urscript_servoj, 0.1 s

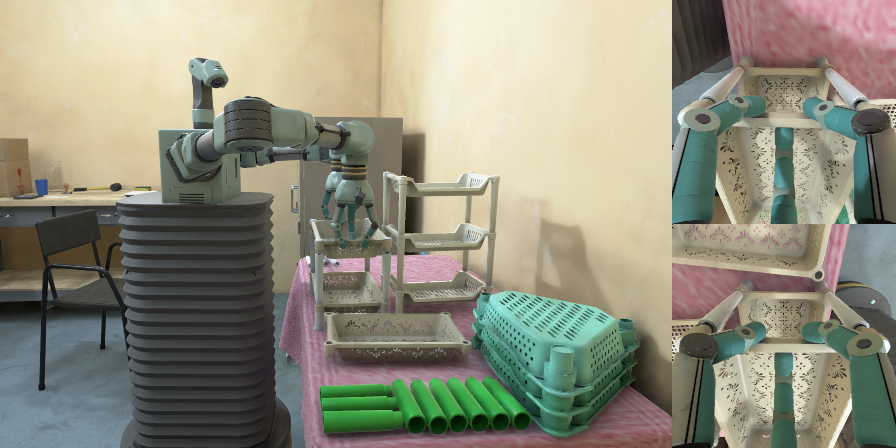R joints 115 58 -115 107 -109 99 39, 461 -334 220, 0 0 -100, -92 40 0, 27, tips 0 -28 147, 24 14 147, -9 5 142. L joints 93 5 -84 95 -126 118 87, 435 -63 221, 0 0 -100, 81 59 0, 28, tips 0 28 147, 25 -13 147, -8 -4 143. Torso joints 312. Base. Camera 410 -1449 459, 1 98 -17, 100 -1 1
servoj([2.0121, 1.0056, -2.0131, 1.8721, -1.8992, 1.7323, 0.6839]) # right
rq_move(206) # right
set_thumb([0.000, -0.028, 0.147]) # right
set_index([0.024, 0.014, 0.147]) # right
set_middle([-0.009, 0.005, 0.142]) # right
servoj([1.6226, 0.0801, -1.4640, 1.6637, -2.2060, 2.0610, 1.5257]) # left
rq_move(205) # left
set_thumb([0.000, 0.028, 0.147]) # left
set_index([0.025, -0.013, 0.147]) # left
set_middle([-0.008, -0.004, 0.143]) # left
set_torso([0.312])
set_base([0.000, 0.000, 0.0000])

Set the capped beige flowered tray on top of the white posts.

servoj([2.0029, 1.0042, -2.0162, 1.8717, -1.9080, 1.7234, 0.6826]) # right
rq_move(233) # right
set_thumb([0.000, -0.026, 0.147]) # right
set_index([0.023, 0.014, 0.146]) # right
set_middle([0.000, 0.000, 0.137]) # right
servoj([1.6128, 0.0816, -1.4689, 1.6642, -2.2111, 2.0560, 1.5293]) # left
rq_move(232) # left
set_thumb([0.000, 0.027, 0.147]) # left
set_index([0.024, -0.014, 0.147]) # left
set_middle([0.002, 0.002, 0.136]) # left
